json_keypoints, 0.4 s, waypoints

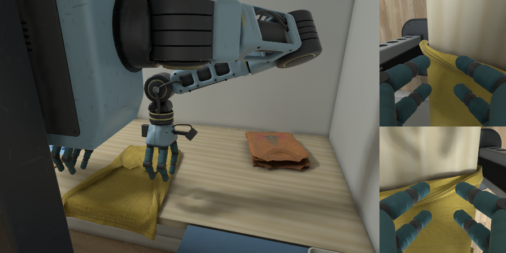R 250 -115 85, -11 1 -99, -99 3 11, 26, tips 19 -21 131, 19 21 131, -19 21 131, -19 -21 131. L 224 141 83, -20 7 -98, 98 -3 -20, 26, tips 19 21 131, 19 -21 131, -19 -21 131, -19 21 131. Base. Camera -325 -361 465, 89 26 -38, 27 -96 -2
{"right": {"points": [262.7, -115.4, 204.8, 273.1, -115.5, 83.1, 227.1, -113.9, 87.9], "thumb": [18.7, -21.2, 131.1], "index": [18.6, 21.3, 130.7], "middle": [-18.6, 20.7, 131.2], "ring": [-18.6, -21.2, 131.0]}, "left": {"points": [247.6, 132.0, 200.1, 246.4, 140.3, 78.2, 201.2, 141.6, 87.4], "thumb": [18.5, 21.2, 131.1], "index": [18.6, -21.2, 130.8], "middle": [-18.6, -21.0, 131.2], "ring": [-18.6, 21.2, 131.2]}, "base": [0.0, 0.0, 0.000]}

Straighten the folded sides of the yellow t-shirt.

{"right": {"points": [383.6, -72.3, 209.2, 419.1, -73.3, 92.3, 373.3, -71.8, 87.5], "thumb": [18.7, -21.4, 131.2], "index": [18.6, 21.8, 130.8], "middle": [-18.6, 21.1, 131.3], "ring": [-18.6, -21.3, 131.0]}, "left": {"points": [374.4, 112.8, 211.1, 406.8, 112.6, 93.2, 360.3, 113.8, 89.7], "thumb": [18.5, 21.5, 131.1], "index": [18.6, -21.7, 131.0], "middle": [-18.6, -20.7, 131.1], "ring": [-18.6, 20.9, 131.1]}, "base": [-0.1, 0.0, 0.000]}
